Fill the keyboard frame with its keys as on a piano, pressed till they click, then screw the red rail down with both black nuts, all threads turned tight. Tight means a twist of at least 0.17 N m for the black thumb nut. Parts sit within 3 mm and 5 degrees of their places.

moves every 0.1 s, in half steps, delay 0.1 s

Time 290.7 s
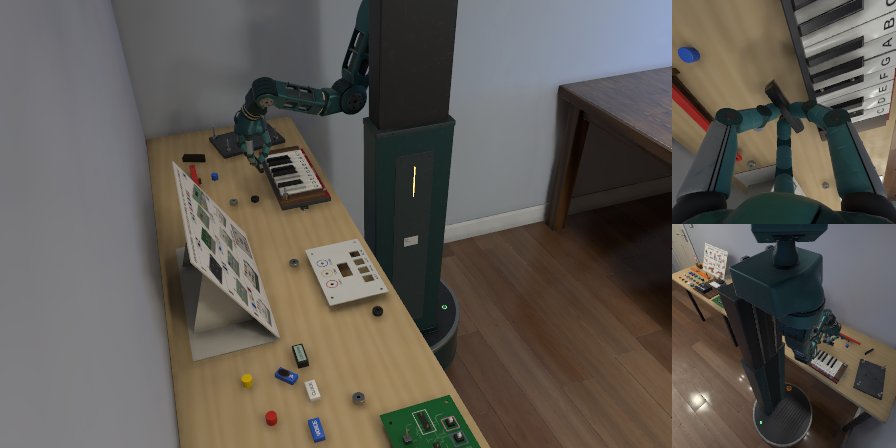C534 R437708638501600501588500452012t500486651i514508652m489506651e509669657

R601500534501436498500
R573506528501452498500
R547512519501470498500
R522510510501484498500
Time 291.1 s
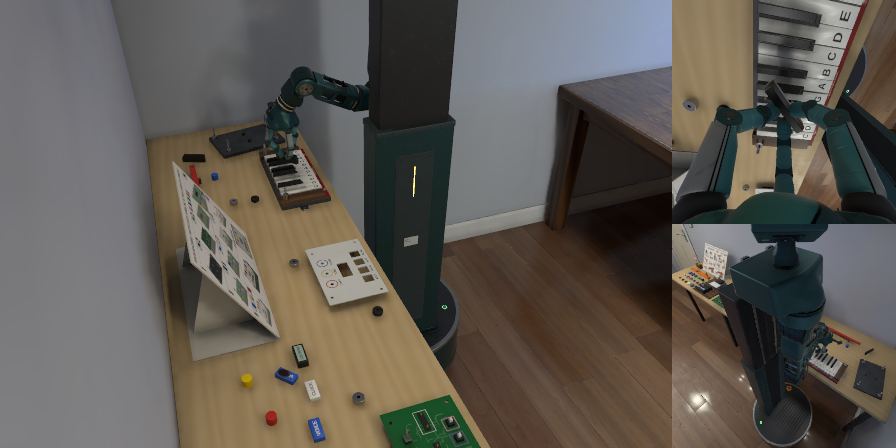C534 R459708644501600503600499496012t500486651i514508652m489506651e532673668

hold
hold
hold
B502500505
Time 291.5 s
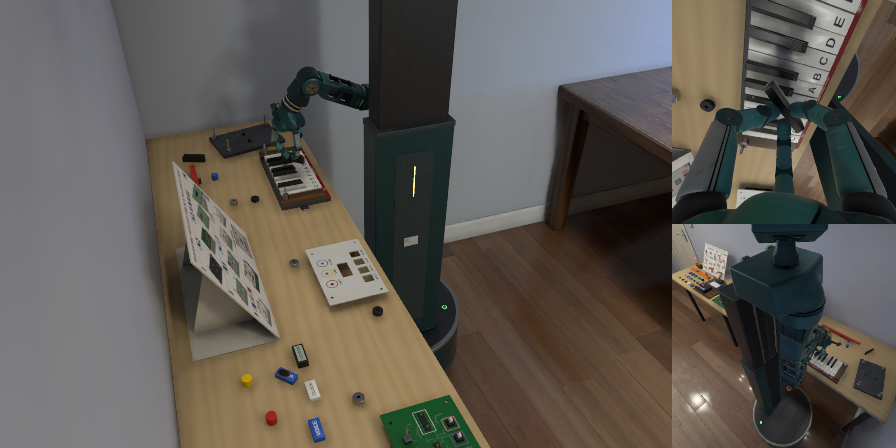C534 R461709646501600503600499504012t500486651i514508652m489506651e535673670

B505500515
B509500527
B513500538
R500500500 B517501549
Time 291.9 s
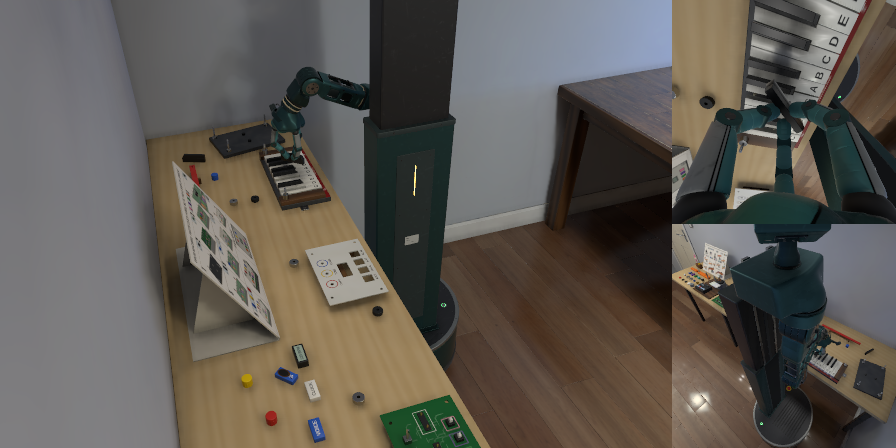C534 R461709644501600503600499507012t500486651i514508652m489506651e534673672

R500500500 B520501558
B522501565
B524502570
B526502576
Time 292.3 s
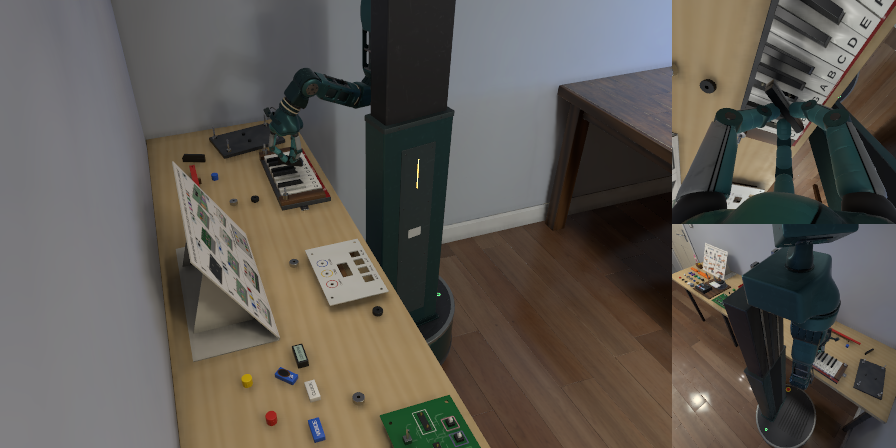C534 R460709639501600503597499523012t500486651i514508652m489506651e527673678

B527502578
B527502579
B527502579
B527502576
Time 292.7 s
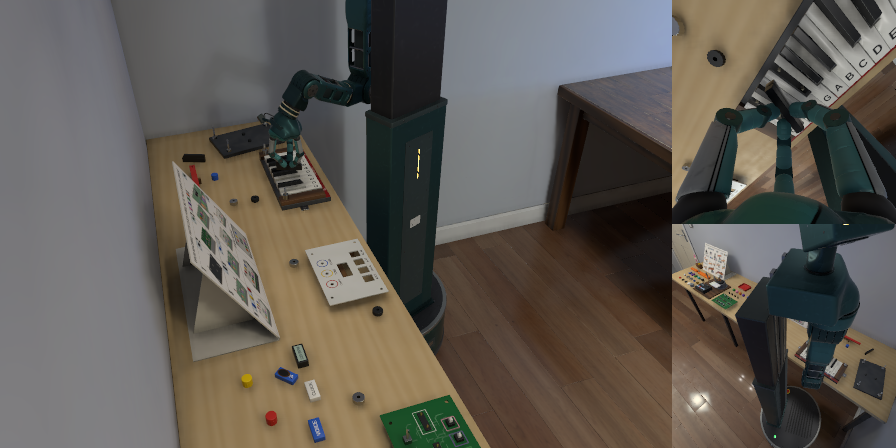C534 R460709632500600503589499545012t500486651i514508652m489506651e516673685

R501500498 B526502573
B523502568
B521502560
B518501550
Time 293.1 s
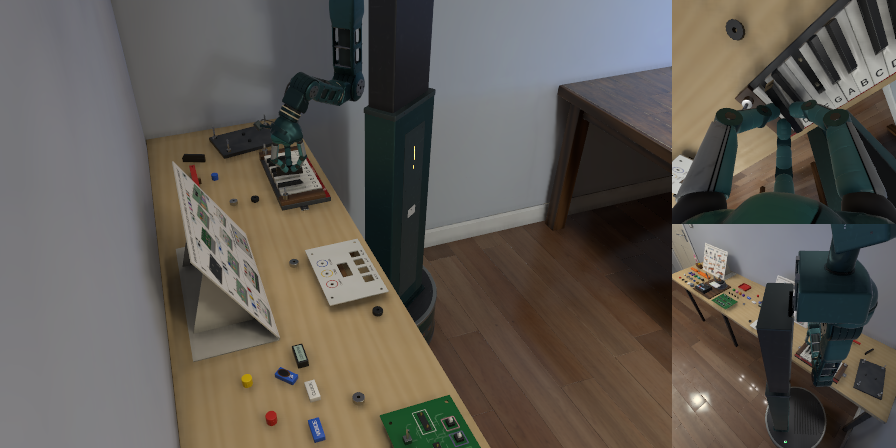C534 R461709625499600503577499564012t500486651i514508652m489506651e505673690

B515501541
R500500500 B511501532
B507501521
B503501509
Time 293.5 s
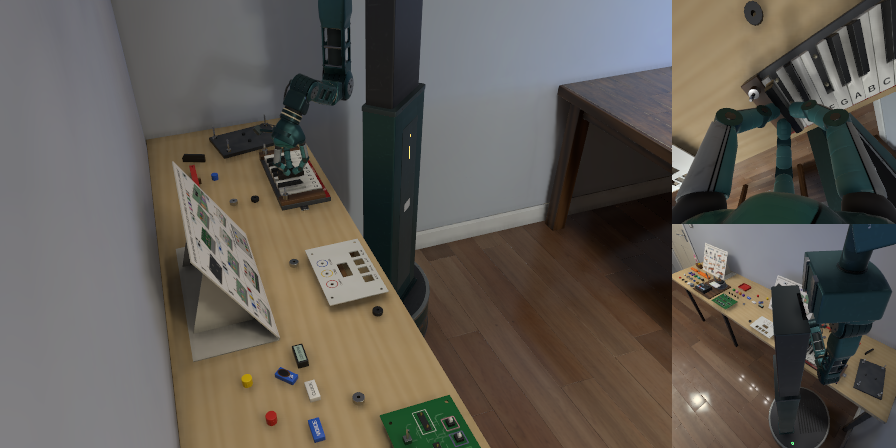C534 R463709621499600503568499573012t500486651i514508652m489506651e497673691

hold
hold
R502512499 B500500500
R502524499500498500500
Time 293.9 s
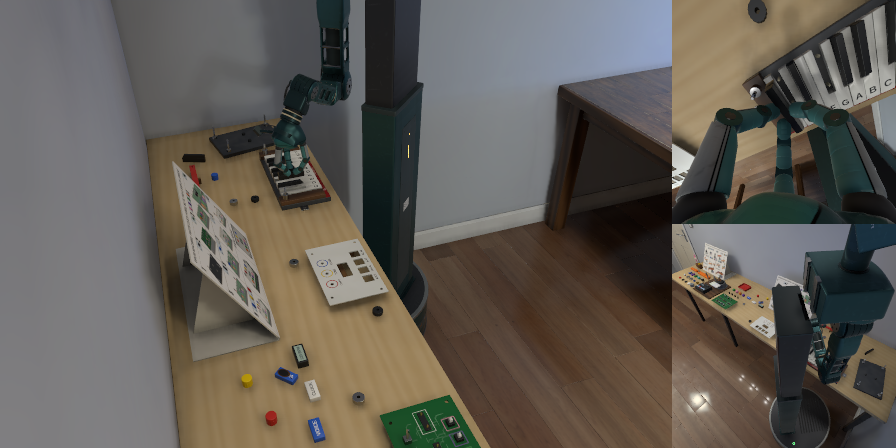C534 R463709621499600503567499574012t500486651i514508652m489506651e496673691

R503532497
R505532497500498500500
R502526499500498500500
R502520501
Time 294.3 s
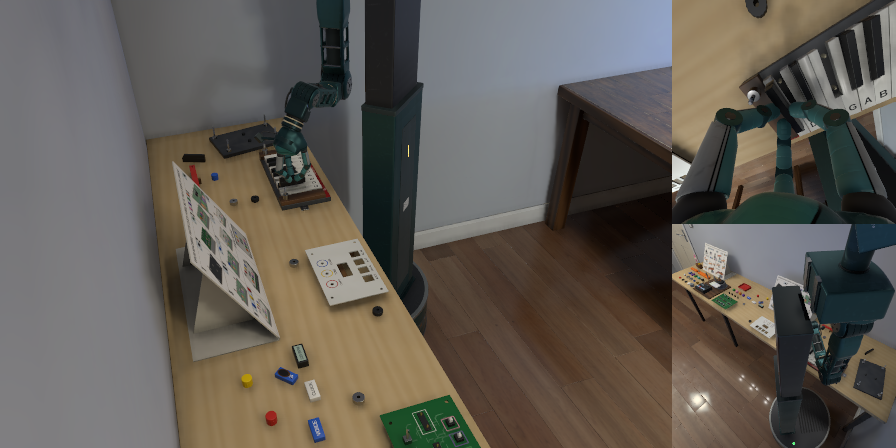C534 R463715620499600503566498575012t500486651i514508652m489506651e497673692

R499512502
R500506500
hold
R500500500
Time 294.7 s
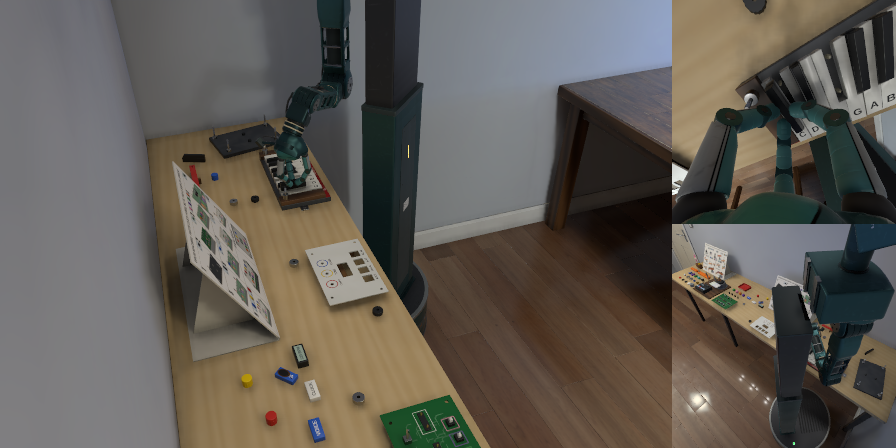C534 R464718620499600503566498575012t500486651i514508652m489506651e497673693

hold
hold
R499500502500502500500
R497500503500506500500
R497502503500506500500
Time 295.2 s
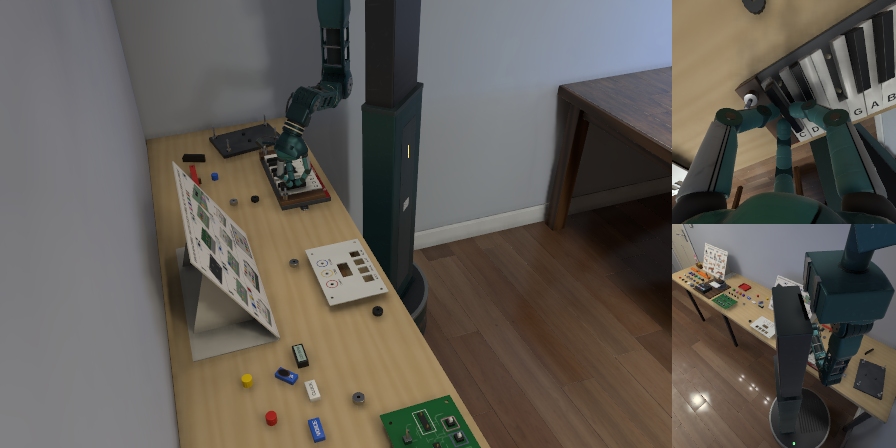C534 R464718621499600503567498575012t500486651i514508652m489506651e497673693

R497504503500506500500
R499504502
R500506500
R500506500
